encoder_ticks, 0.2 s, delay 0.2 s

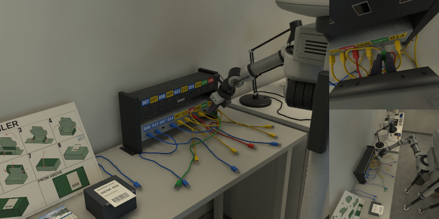R joints 74 102 -119 101 -106 29 -142, 801 -251 847, 57 1 -82, 2 -100 0, 13. Torso joints 665. Camera -183 848 1457, 71 -60 -38, -65 -76 -3
2891,3213,697,3192,842,2375,433,13,665

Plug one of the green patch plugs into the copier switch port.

2881,3212,698,3180,854,2378,424,0,665
